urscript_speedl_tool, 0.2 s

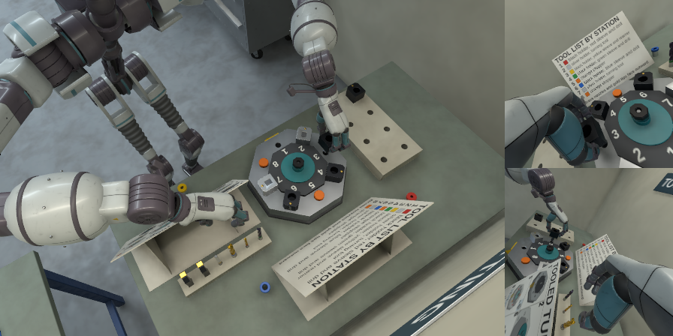R -140 873 306, 1 100 0, 100 -1 9, 46, tips 21 25 153, 34 91 155, 9 91 155. L 185 1016 626, 0 100 -2, -54 2 84, 44, tips 21 -25 153, 34 -90 155, 9 -90 155. Base. Camera 1164, -6 89 46, 100 7 0

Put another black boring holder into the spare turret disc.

speedl(in_tool([0.000, 0.000, 0.000, 0.00, 0.00, 0.00]), a=5) # right
rq_move(157) # right
set_thumb([0.000, 0.000, 0.000]) # right
set_index([0.000, 0.000, 0.000]) # right
set_middle([0.000, 0.000, 0.000]) # right
speedl(in_tool([0.002, 0.002, 0.014, 0.00, -0.03, 0.06]), a=5) # left
rq_move(192) # left
set_thumb([0.000, 0.000, 0.000]) # left
set_index([0.000, 0.000, 0.000]) # left
set_middle([0.000, 0.000, 0.000]) # left
set_base([0.000, 0.000, 0.00])
